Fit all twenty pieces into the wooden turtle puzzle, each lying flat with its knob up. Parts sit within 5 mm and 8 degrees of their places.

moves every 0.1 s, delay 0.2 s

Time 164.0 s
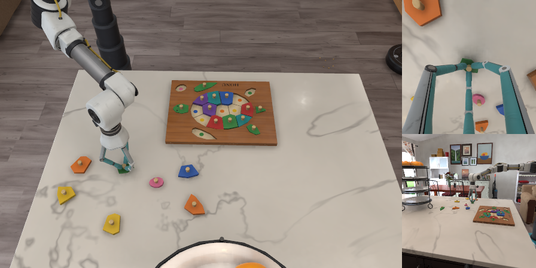C553 R436743405500600500594500533013t500487699i512506699m489506699e387644481

R500490503t500517494i479488491m521488491
R501481504t500517493i478487490m522487489
R507471509t500515494i479487490m521488490
R515464515500499500500i479488491
R530468526500497501500t500515495
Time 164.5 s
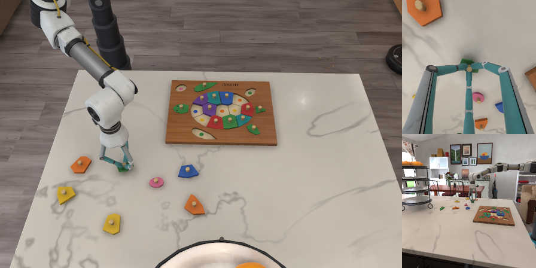C553 R436740405500600500594500533008t500490698i510506698m491505699e386643481

R543476535500495501500
R555487543500494502500e518500499
R561493548500493502500e524504498
R565497551500493502500
R567498552500493501500
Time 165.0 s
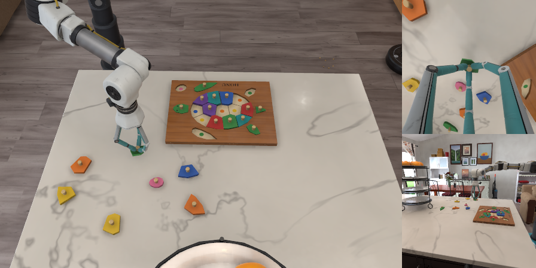C553 R450731416499600499593502538008t500490698i510506698m491505699e385639482

R566498552500493501500
R567498552500493501500
R566499552500492502500i478487490
R566499553500492502500
R566499553500492501500t500516494m522487490
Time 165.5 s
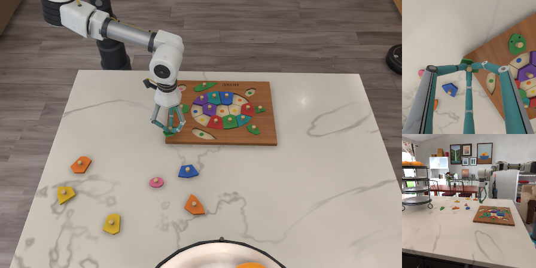C553 R474730434497600499589503546008t500490698i510506698m491505699e396640481

R566499552499493501500
R565499552499493501500i477486489m523487489
R566499552499493501500
R565498552499493501500i477487489
R566498552499493501500
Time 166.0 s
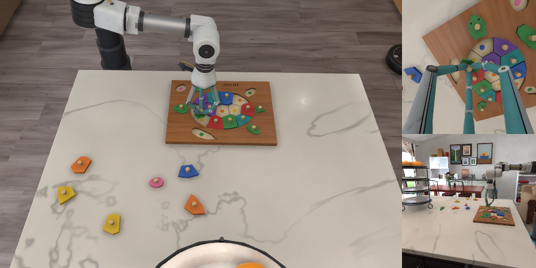C553 R503730457494600497583506556008t500490698i510506698m491505699e416643483

R565498552499493501500e567511528
R565499552499493501500e570509534
R563501551499493501500e570507539
R561504549499493501500
R552509542498494500500
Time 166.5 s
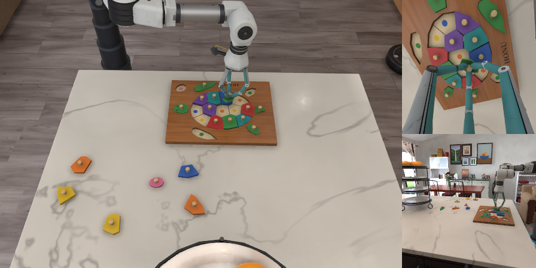C553 R530731477492600496577508563008t500490698i510506698m491505699e441648492

R541512534498495500500
R526513523
R514511513499498500500
hold
R500503503
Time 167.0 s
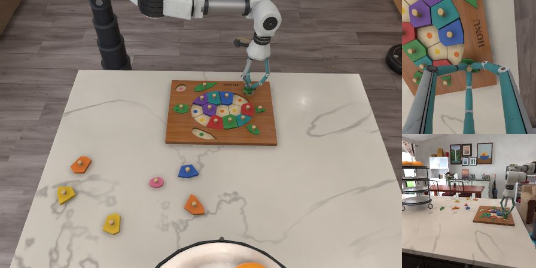C553 R548735492491599494572511569008t500490698i510506698m491505699e461651508

hold
hold
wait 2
R496499500501501499500
R494499499502502498500
R494501499
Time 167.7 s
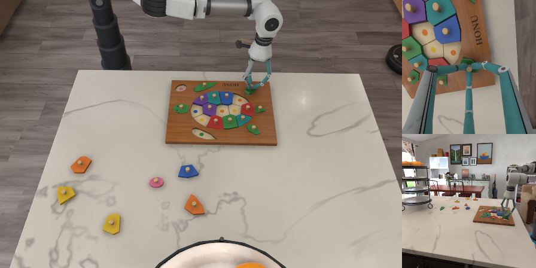C553 R549737492491599493572511569008t500490698i510506698m491505699e463652510

R496503500
R498504502
R499504502
R500502503
R501501504
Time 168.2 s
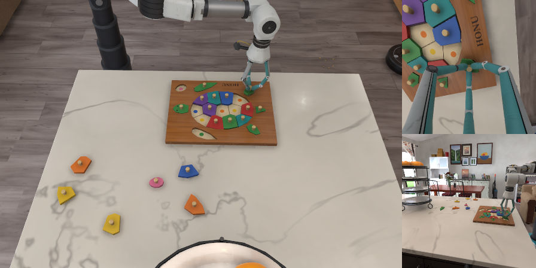C553 R548738492493600495573508568008t500490698i510506698m491505699e462652508

R501500504501500498500
R499501503502500497500
R497501500503500495500
R496502500504500494500
R495503499504500494500
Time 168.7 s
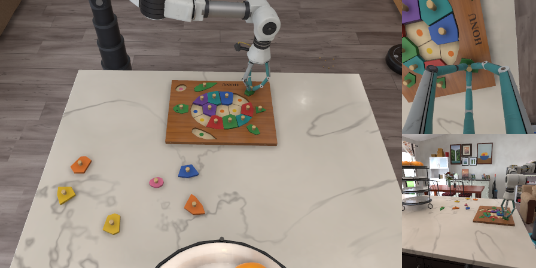C553 R549740493494600496573507568008t500490698i510506698m491505699e462653508

R496503500504500495500i476486489m524487489
R496502500
hold
hold
hold
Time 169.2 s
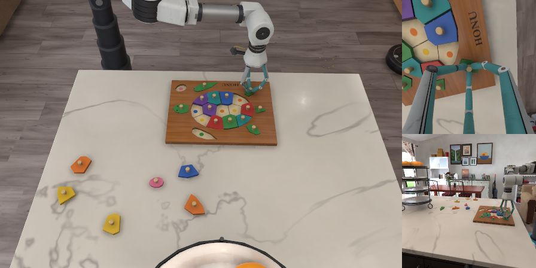C553 R549741492501600501573499568008t500490698i510505698m491505699e457653504

R498498501t500508497i488493495m512493495
Rt500499500i500500501m500500501
Ri501500500m499500500
Rt500499500i501501500m499501500
R498498501t500498500i501501499m499501499
R498496501t500497500i502501500m498501500
R498490501t500491500i508504500m491505500
R498483501t500486501i513507501m487507501
R495481499t500485501i513508501m486508501
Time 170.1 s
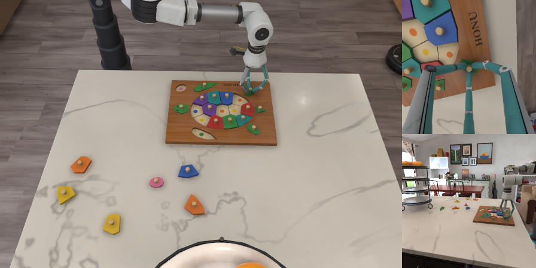C553 R549741492501600502573498568013t500487698i512507699m489506699e456653503

R490483497m491505500
R478484491t500495500
R465484483
R447485473i501500500
R434489466
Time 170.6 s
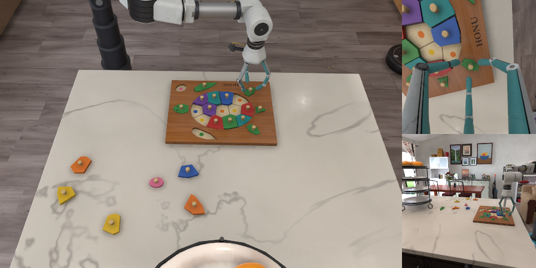C553 R546736491501600501573498568049t500469699i526516700m473515699e453651501

R426493462
R422497461
R421498461
R420499460e433486482
R420498460e434487487
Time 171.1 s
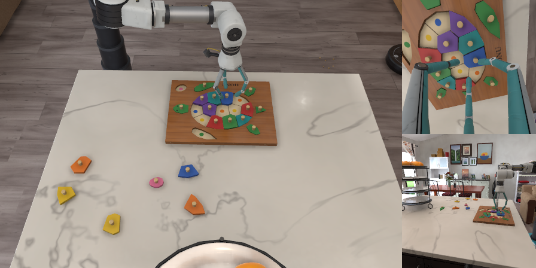C553 R526732479502600501573498568050t500468699i527516700m473516699e429646487

R420498460e438490491
R421499460500500501500e441490495
R421500460
R421500460
R420499460
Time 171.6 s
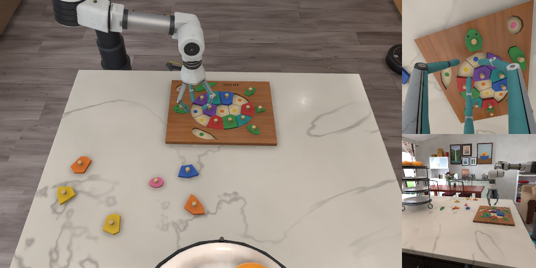C553 R491732460502600501573498568050t500468699i527516700m472516699e401640481

R420499459e450492507
R420499460e454495508
R422499460e457497510
R422499460e462498510
R421499459e468500509
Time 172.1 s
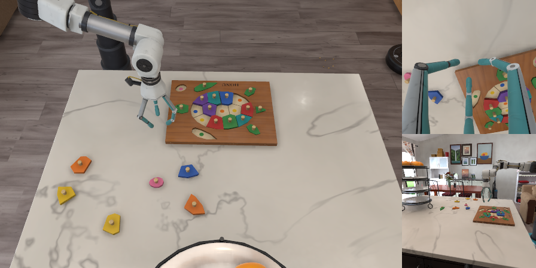C553 R460733443501600501573498568050t500468699i527516700m473516699e378635483

R422499459499500501500e472501509
R422499460e476504508
R423500460
R423502461
R426506462
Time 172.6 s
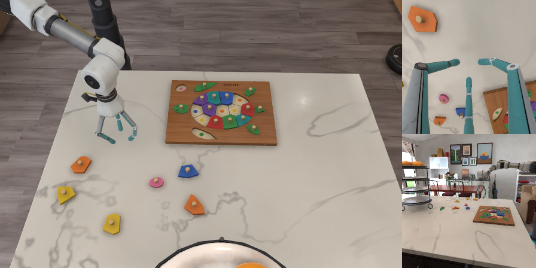C553 R429733426501600501573499568050t500468699i527516700m473516699e362634488

R437511468
R450514475
R468514485
R482511492
hold
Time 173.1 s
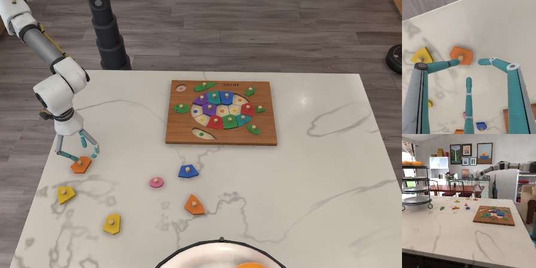C553 R401736411501600501573499568050t500468699i527516700m473516699e356638490

R498502500
hold
hold
hold
hold
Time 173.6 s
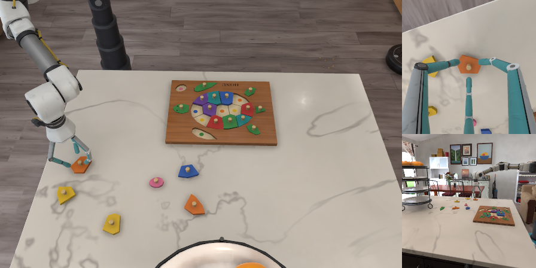C553 R396739408501600500573499568050t500468699i527516700m473516699e356640489

hold
R502499503
R503499503
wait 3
R502503501t500501500i499499500m501500500
R503508500499500501500t500506500i494497500m506497500
R503510500t500512500i489494500m510494500
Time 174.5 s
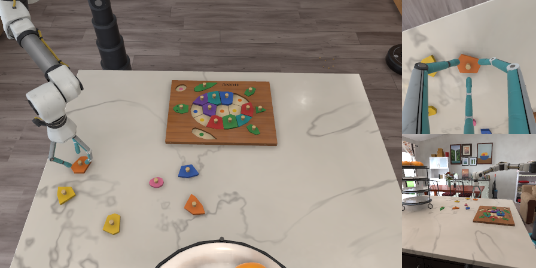C553 R397739408501600500573499568050t500468699i527516700m473516699e356639489

R502509501t500512500i489494500m510494500
R500506501t500512500i489494500m510494500
R500503502t500502500i498499500m502499500
Rt500508497i489494496m511494496
Rt500502500i498498500m502499500
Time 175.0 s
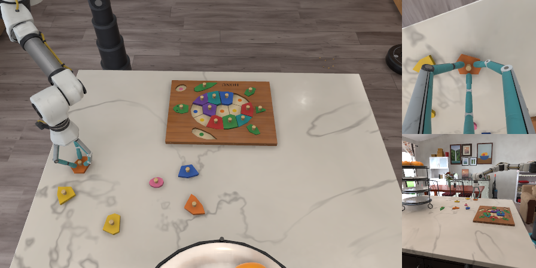C553 R397743408500600500573500568023t500482699i515509700m484509699e358641489

Rt500503501i497498501m503499501
R501497502t500502500i496498499m503498500
R501490502t500517494i478488490m521488491
R502481503t500527488i466480481m534480482
R509470506t500525489i469482483m532482483
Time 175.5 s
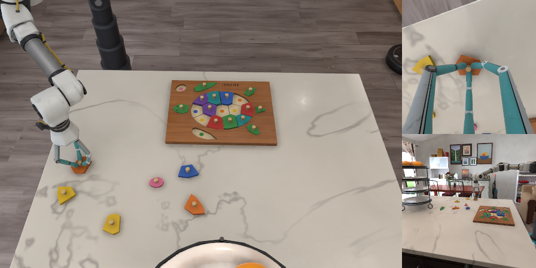C553 R397743408500600500573500568012t500487699i510506700m489507699e358641489

R519464511501498500500t500523490i471483485m531482484
R537467519501496499500t500519493i476485488m526484487
R553476526502495499500t500514495i481488491m520486490
R566487533502493499500
R574493536502493499500m520487491
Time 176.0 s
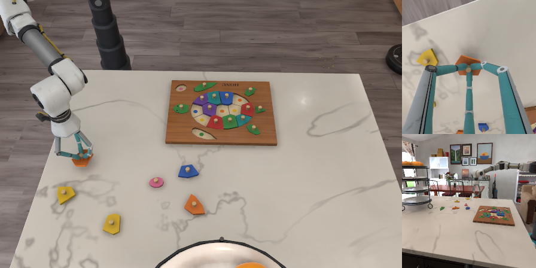C553 R401735409500600500573500569007t500490698i507505698m491506698e357636489

R578497538502492499500i481489492
R580498539502492499500e535507488
R580499539502492499500
R580499539502492499500
R580499539502492499500
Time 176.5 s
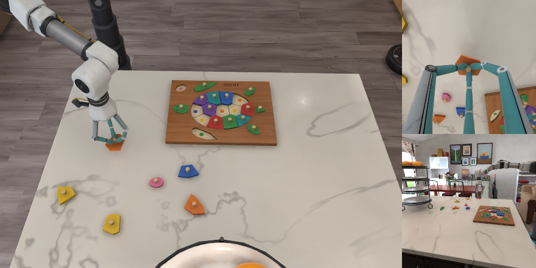C553 R431730424501600502565498576008t500489698i508505699m490506699e365634486

R580499540502492498500
R579499540502492499500t500513496i482489492
R579499539502492499500e558514493
R579499539502492499500
R580498539502492499500i483490492m518488491
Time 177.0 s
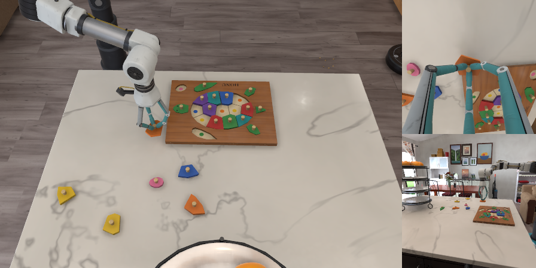C553 R460730438502600505557495582008t500489698i508505699m490506699e383636482

R579498539502491499500m518488492
R579499539502491499500t500513495i484491493
R577502538501492499500m517488492
R574506537501493499500
R563510532501494499500
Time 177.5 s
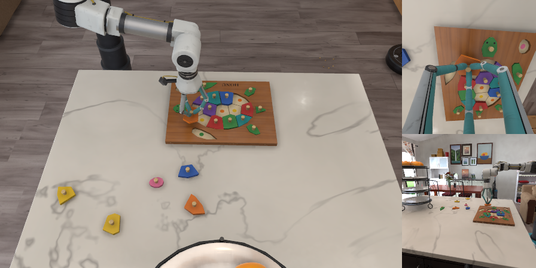C553 R495730455502600509546492589008t500488698i508504699m490506699e407641482

R550513526501495499500
R532513518501496499500i483490493m519488492
R517510510
R506506505t500514495i482490492m520487491
hold
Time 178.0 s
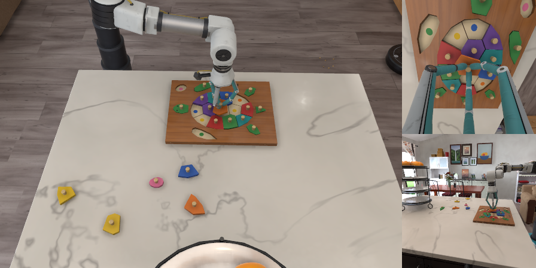C553 R519735467501599511538490592008t500489698i508504699m490505699e430646488

hold
Ri483490492m519488491
hold
hold
Rt500513496i484490493
hold
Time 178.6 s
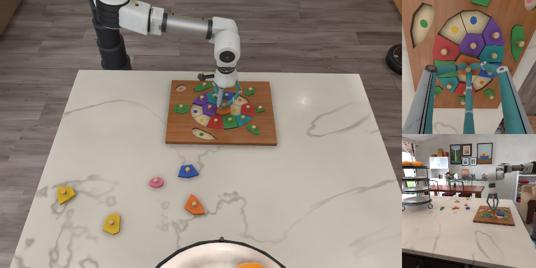C553 R521737468502599511537489592008t500489698i507504699m490506699e432647489

R497498501
R496498500
Ri485491493m517488492
hold
hold
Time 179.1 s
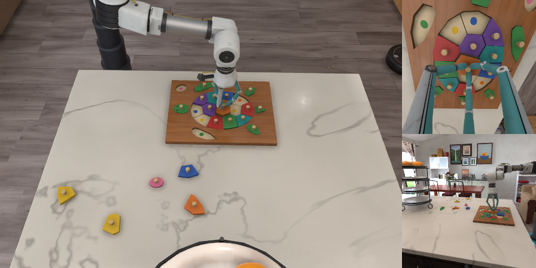C553 R521737468502599511537489592008t500488699i508504699m490505699e432647488

R498498502
R497498503499498499500
R496499505499497498500
R496501504
R496502503500498498500i484491493m518488491
R498504502
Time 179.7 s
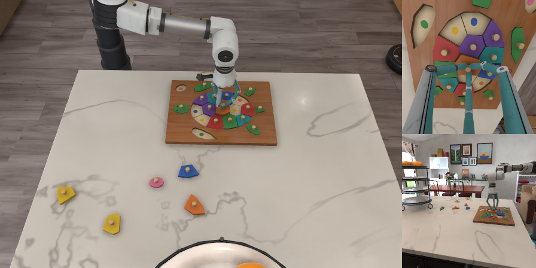C553 R520737468503599510535490593008t500488699i508504699m490505699e431647488

R499504502t500514495i483490493m519488491
R498503500i483490492m520487491
R498501498
R498500498498500501500t499515495i482489492m520487490
R498501500497500501500
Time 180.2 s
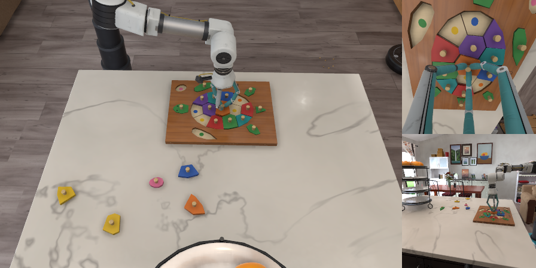C553 R520739468504599510534489593008t500488699i508504699m490505699e430647487

R498502502495500501500
R499503503493500501500
R499503504493500501500
R499503505493500501500
R499502504
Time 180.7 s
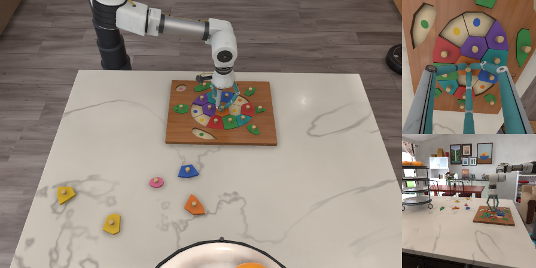C553 R520740468502600505534495594008t500488699i508504699m490505699e430647488

hold
hold
Rt499514495i483490492
hold
hold
Rt500508497i490494496m511492495
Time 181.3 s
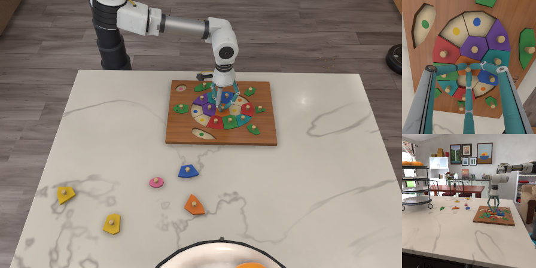C553 R520741468502600500534500594008t500488699i508504699m490505699e430647487

R498498501t500501500i499499500m501499500
Rt500499500i501500500m499500500
R498497501t500499500i501501500m499501500
Rt500498500i502501500m499501500
R498496501t500498500i502501500m498501500
R498490501t500492500i509505500m493504500
R498482501t500487500i514508500m489507500
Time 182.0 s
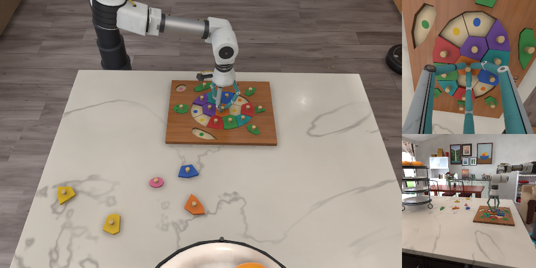C553 R520741468502600500534499594013t500485699i510505699m488507699e430647487

R499469501500500501500t500485500i515509500m487508500
R499460502t500491500
R499460502
R498468501500500501500
R498479501
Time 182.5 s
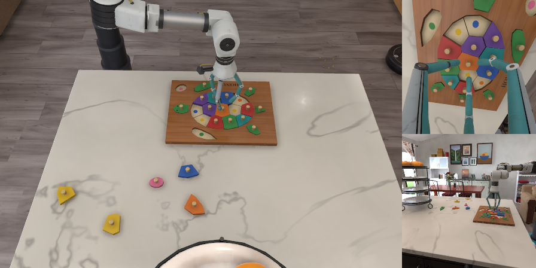C553 R520734468501600500534500594047t500469699i526515699m474515699e429646487

hold
hold
hold
hold
B499500500
B493501502
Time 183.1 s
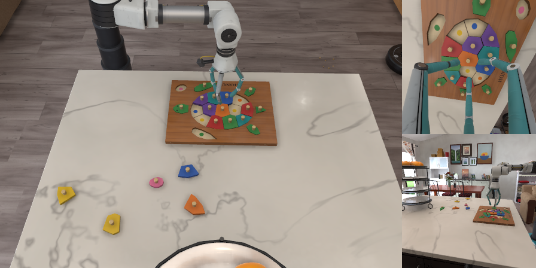C553 R520726468500600500534500594049t500469699i527515699m473516699e428645487

B482502506
B468503510
B456504513
B446504516
B439505518
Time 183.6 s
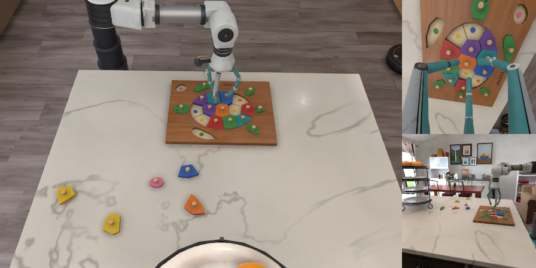C553 R516726469500600500533500595049t500469699i527515699m473516699e423645487

B436505519
B436505519
B439504518
B445504516
B455504513
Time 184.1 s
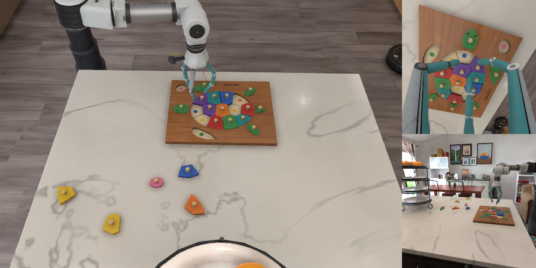C553 R494725473500600500526500596049t500469699i527515699m473516699e401645484

B466503510
B479502506
B492500502
B497495499
B495487499
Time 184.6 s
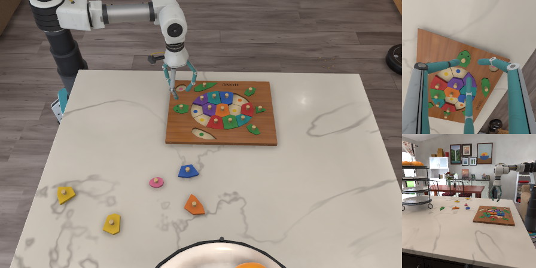C553 R479725474500600500522500598049t500469699i527515699m473516699e387645481

B491479499
B487471498
B483464497
B480458497
B478453497
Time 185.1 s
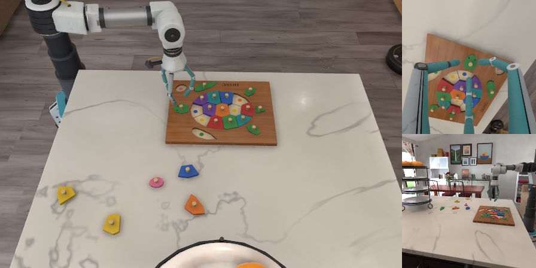C553 R478725465500600500523500597049t500469699i527515699m473516699e386645472

B475449497
B473446496
R498497501 B472443496
B472441496
B472441496
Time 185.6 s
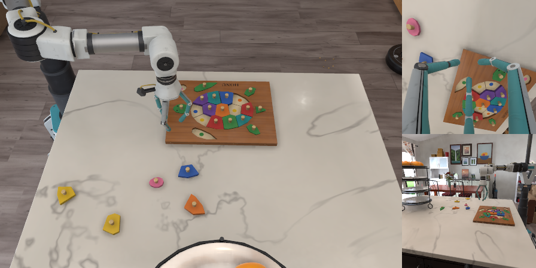C553 R475726438500600500523500597049t500469699i527515699m473516699e382645444

B472442495
B473445495
B475448496
B477452497
B479457497
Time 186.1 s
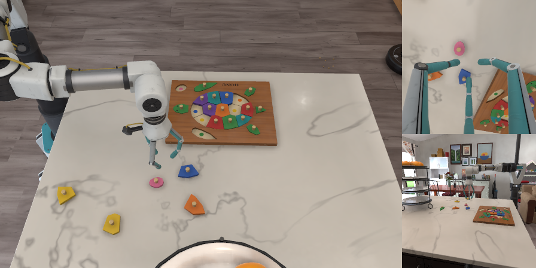C553 R469726398500600500525500597049t500469699i527515699m473516699e376645409

B482464497
B486471498
B490478499
B493485499
hold
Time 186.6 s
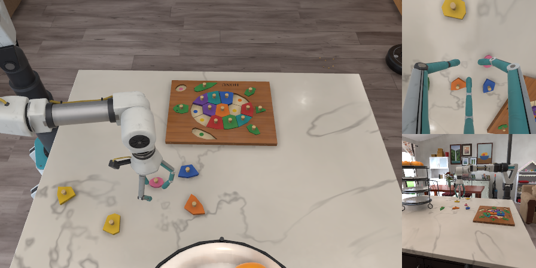C553 R465726372500600500526500596049t500469699i527515699m473516699e372645384

hold
hold
hold
hold
hold
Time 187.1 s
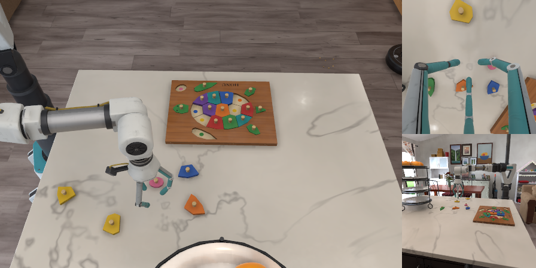C553 R464725369500600500526500596049t500469699i527515699m473516699e371645380

hold
hold
hold
hold
R498505515500503500500
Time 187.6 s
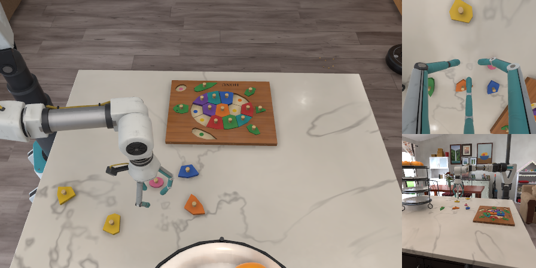C553 R464726369500600500526500596049t500469699i527515699m473516699e372645380

R498512532500505500500
R497522554500509500500
R497528566500511500500
R497528557500510500500
R497524539
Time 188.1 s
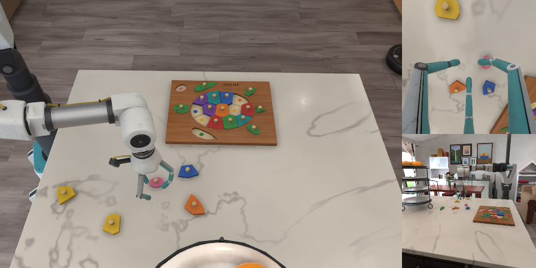C553 R464729376500600500531500595049t500469699i527515699m473516699e371645380

R498515519
hold
hold
hold
hold
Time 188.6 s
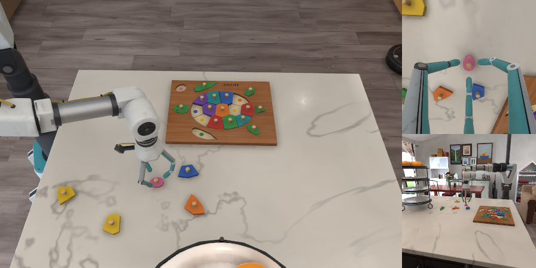C553 R464738391500600500539500592049t500469699i527515699m473516699e373647381

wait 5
R499505500t500505500i496498500m504498500
R500511500t500510500i491495500m509495500
R500514500500501500500t500511500i490495500m510494500
R500512500t500511500i490494500m510494500
R499507500t500511500i490494500m510494500
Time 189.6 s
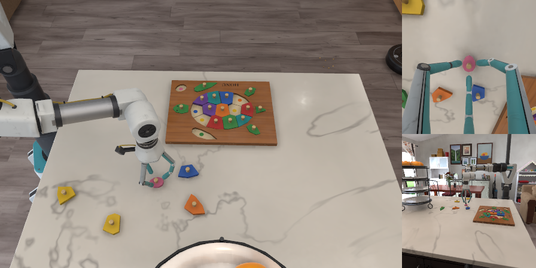C553 R464740391500600500539500592035t500476699i521512699m479512699e373647381

R498503500t500503499i495497498m505497498
Rt500513495i483490493m517490493
Rt500502501i498499501m502499501
Rt500508498i490494497m510495497
R499497501t500519493i476486489m524486489
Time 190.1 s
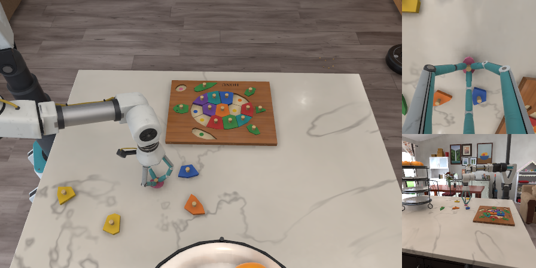C553 R464743391500600500540500592009t500488697i509505697m491505697e374648381

R499491501t500527487i466480480m534480480
R499482503t500523489i470482483m530482483
R500470511500498499500t500522491i471482484m529482484
R501463522500497499500t500523491i469481483m531481483
R504467540500494498500t500525490i467479481m533479481
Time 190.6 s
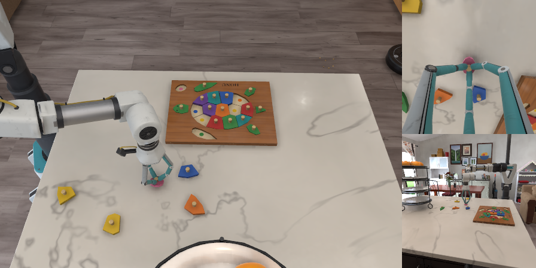C553 R464741391500600500540500592007t500490697i508506698m492506698e374647381

R507476557500493498500t500526489i466479480m534479480
R510486572500491498500
R512492580500489498500
R512496585501488498500e532506518
R512498586501488497500
